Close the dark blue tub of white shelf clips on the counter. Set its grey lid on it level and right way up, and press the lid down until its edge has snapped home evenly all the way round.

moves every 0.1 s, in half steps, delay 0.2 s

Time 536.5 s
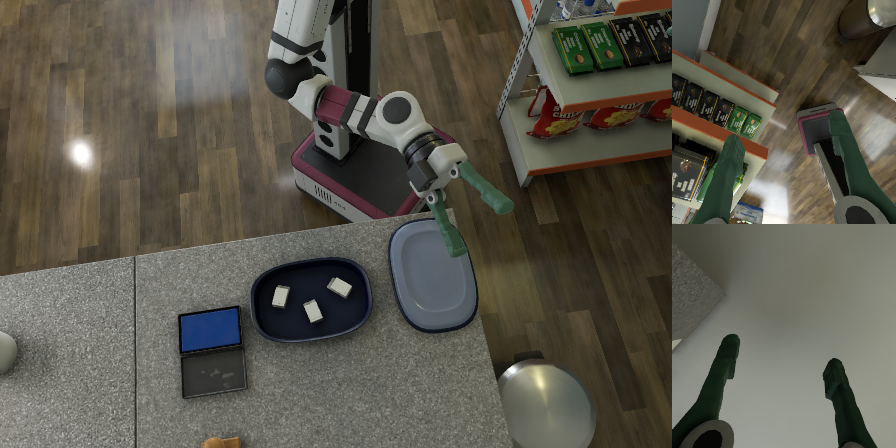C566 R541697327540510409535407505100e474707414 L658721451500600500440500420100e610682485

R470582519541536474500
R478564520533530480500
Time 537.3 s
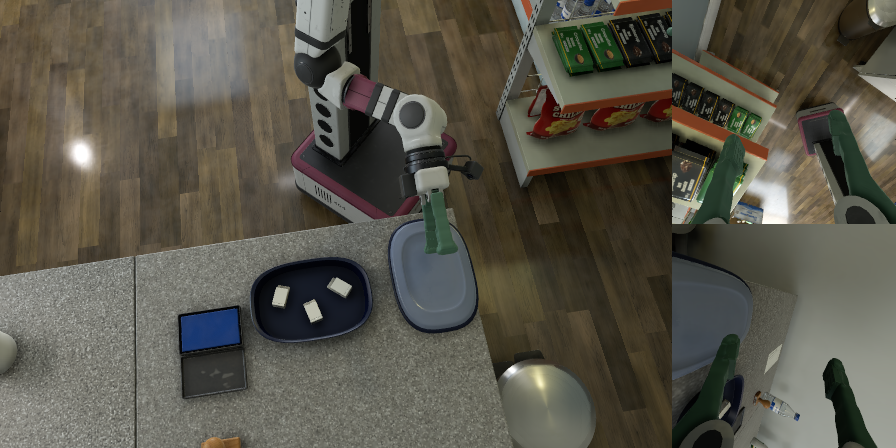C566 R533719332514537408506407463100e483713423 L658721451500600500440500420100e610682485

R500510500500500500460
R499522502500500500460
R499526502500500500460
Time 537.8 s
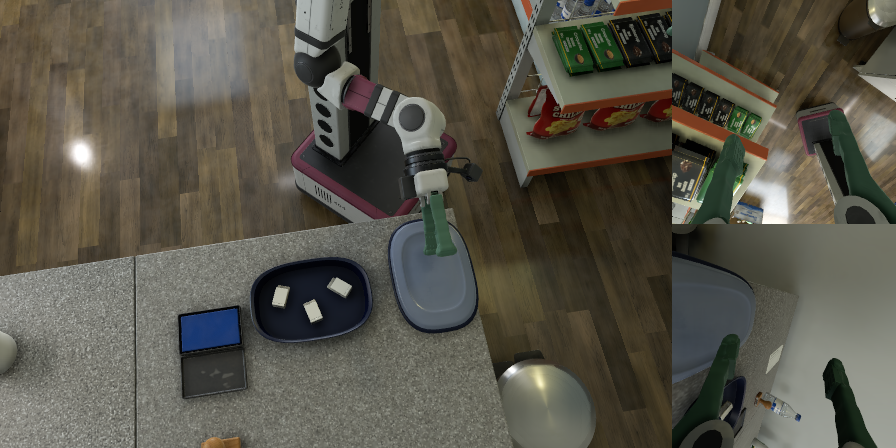C566 R533722332514537408506407463100e483713424 L659721451500600500440500420100e610682485

R500526500
R500526500
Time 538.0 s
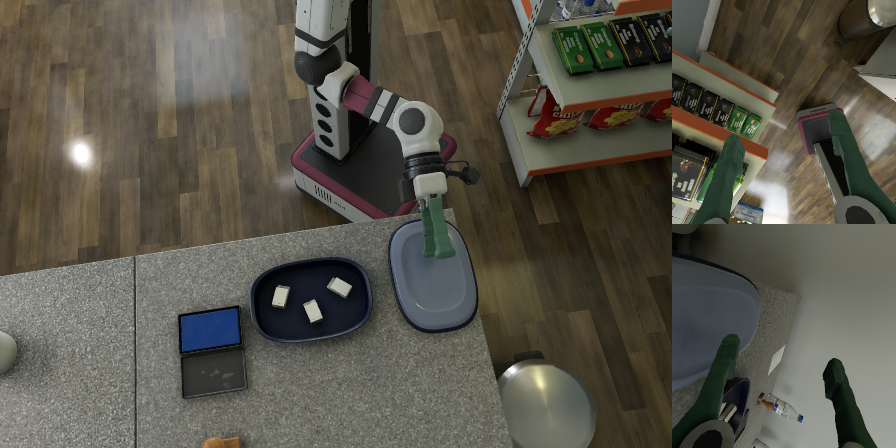C566 R533725332514537408506407463100e484713424 L659721451500600500440500420100e610682485

R500526500500500500460
R500526500500500500460
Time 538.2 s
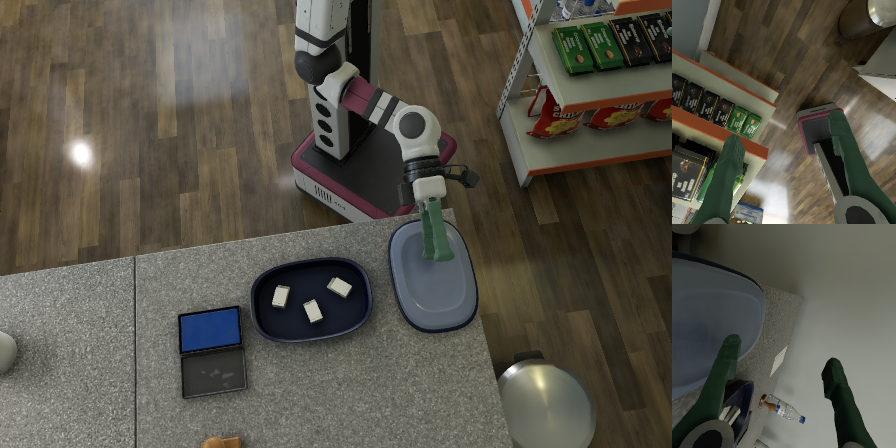C566 R533728332514537408506407463090e484713425 L659721451500600500440500420100e610682485

R500524500500500500460
R498524499500500500460
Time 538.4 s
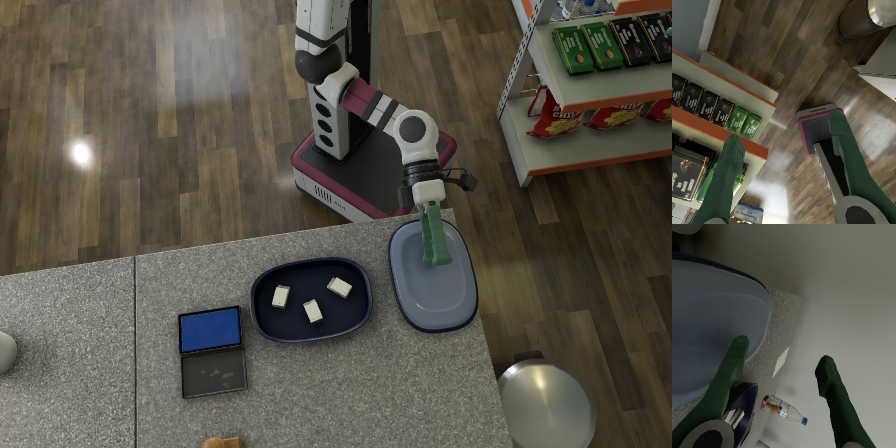C566 R533730332514537408506407463072e484713425 L659721451500600500440500420100e610682485

R500526500500500500460
R499526502500500500460
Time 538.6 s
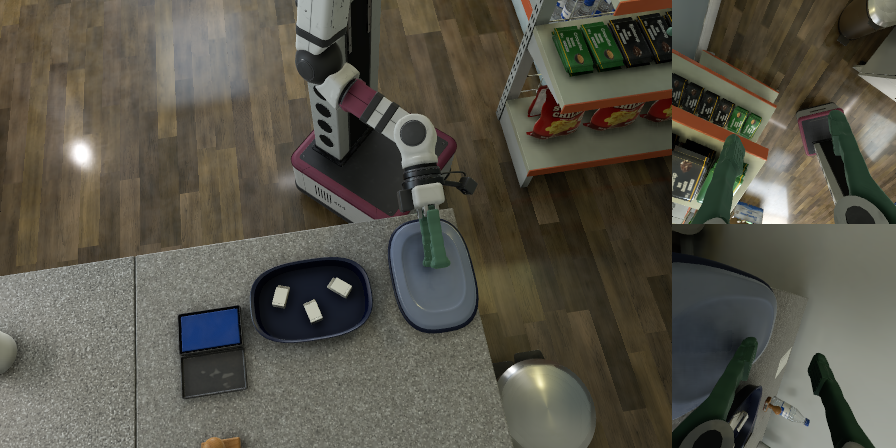C566 R533733332514537408506407463054e484713425 L659721451500600500440500420100e610682485

R500526500500498500460
R498524499
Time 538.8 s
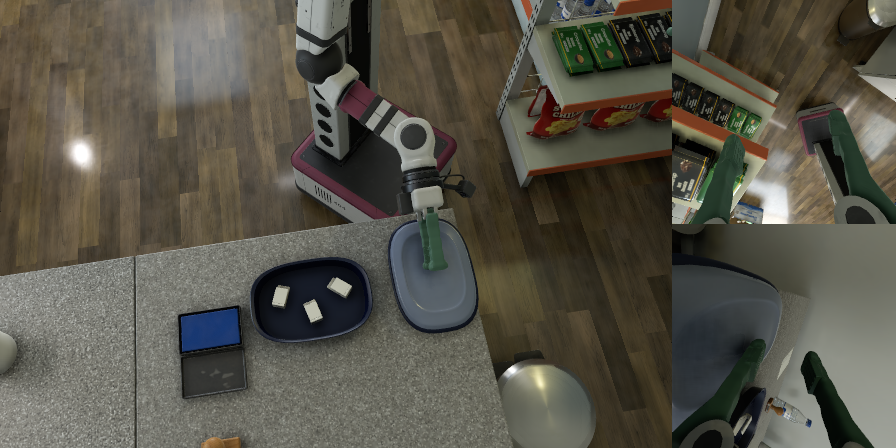C566 R533736332513537408506407463036e484713426 L659721451500600500440500420100e610682485

R500522500
R499520502
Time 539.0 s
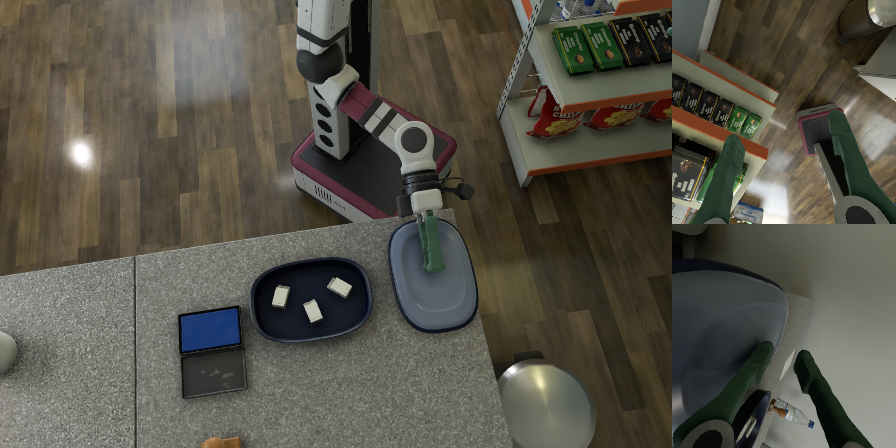C566 R533740332514537408506407463014e484713426 L659721451500600500440500420100e610682485

R499516502
R500508500
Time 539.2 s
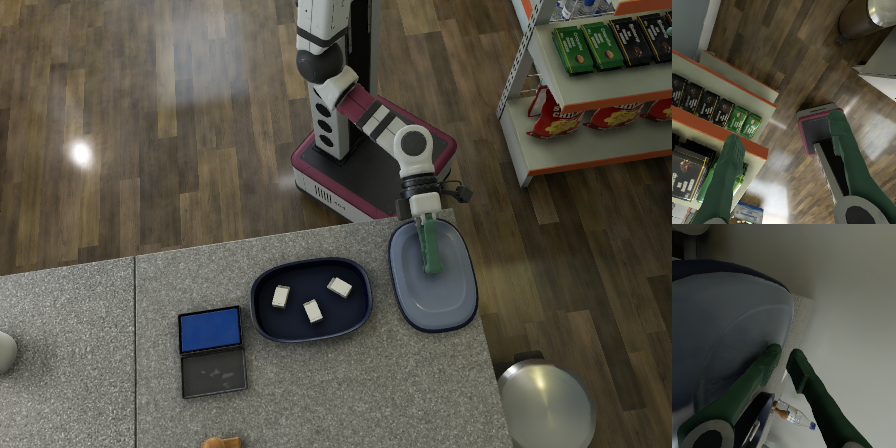C566 R533741332514537408506407463001e485713425 L658721451500600500440500420100e610682485

hold
hold
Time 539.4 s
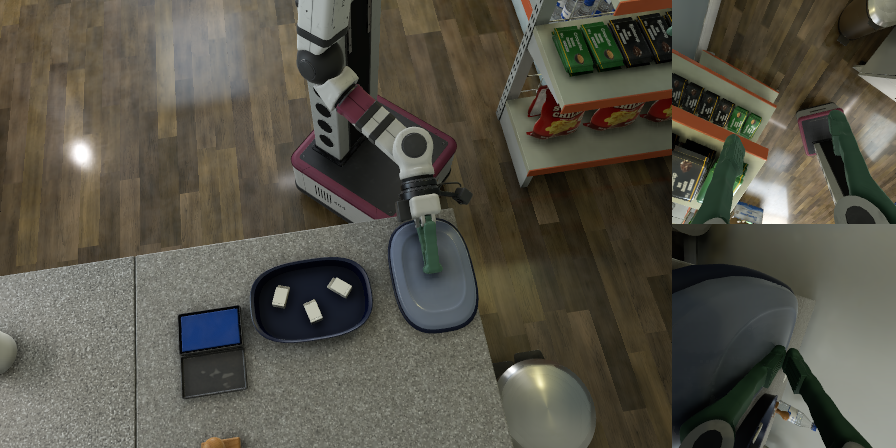C566 R533742332514536408506407464000e485713425 L658721452500600500440500420100e610682485

hold
R497506514
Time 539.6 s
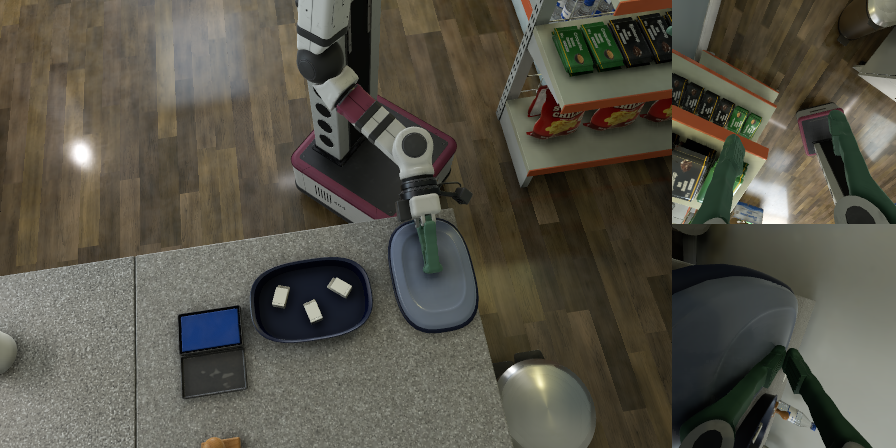C566 R533742332514536408506407464000e485713425 L658721452500600500440500420100e610682485

R495504532503502499500
R491504548
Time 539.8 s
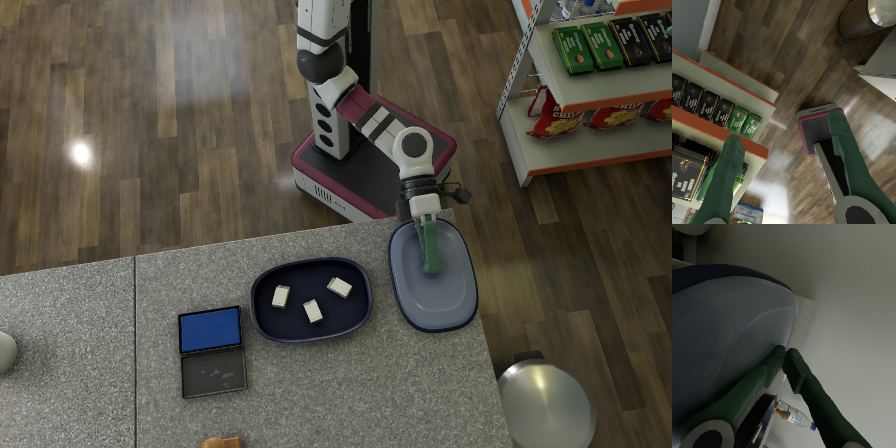C566 R533742333514536408506407464000e484714426 L658721452500600500440500420100e610682485

R489504555
R489504560
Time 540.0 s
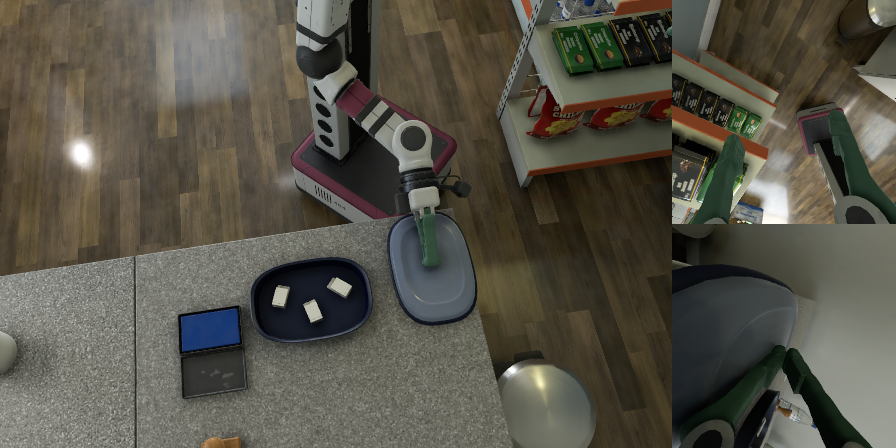C566 R532742338514537408505407464000e484714431 L659721452500600500440500420100e610682485

R490504558
R491504548
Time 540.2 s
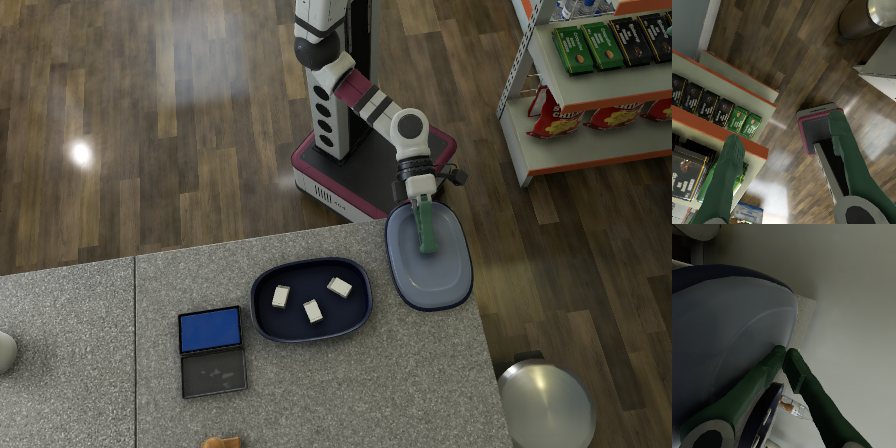C566 R531742345514537408505407464000e482714438 L659721452500600500440500420100e610682485

R494504534
R498504518
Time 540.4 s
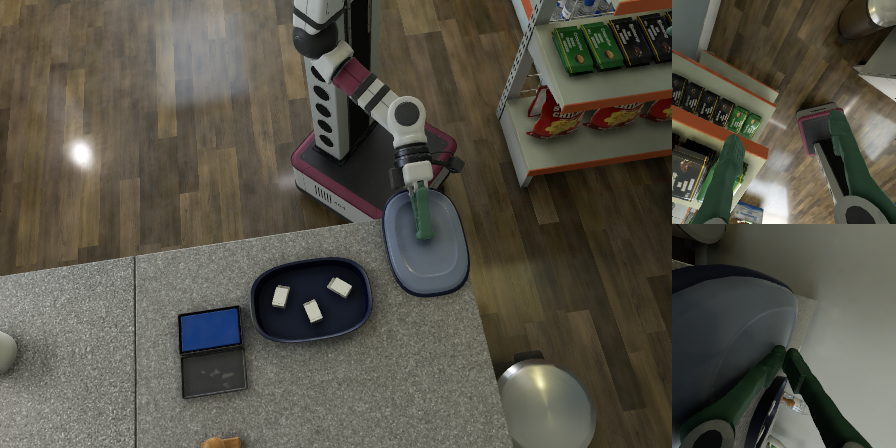C566 R530742350514537408505407464000e482714443 L658721452500600500440500420100e610682485

hold
hold
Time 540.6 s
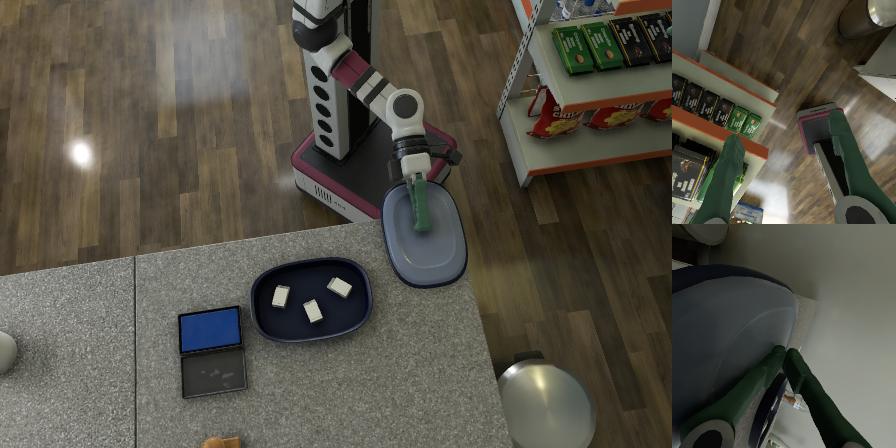C566 R530742352514537408505407464000e482714446 L659721452500600500440500420100e610682485

L500500500
R497500501
R490482503498500499500
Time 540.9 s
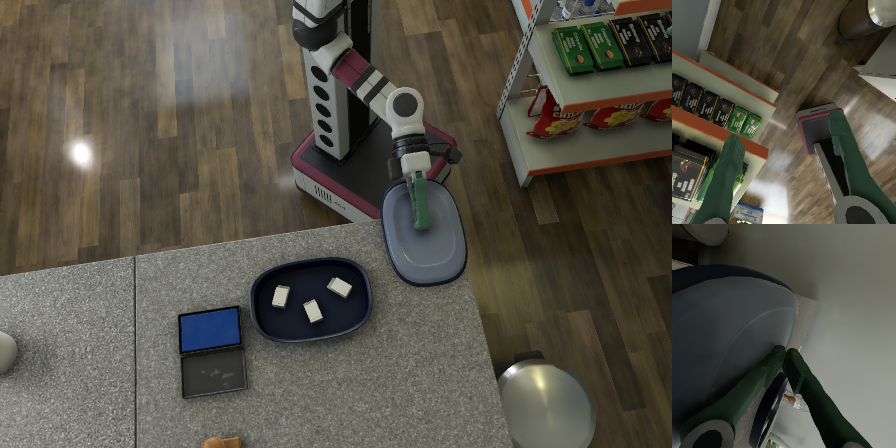C566 R530742352514537408505407464000e482714446 L658721452500600500440500420100e610682485

R482460508492498497512
R459450530483496494500
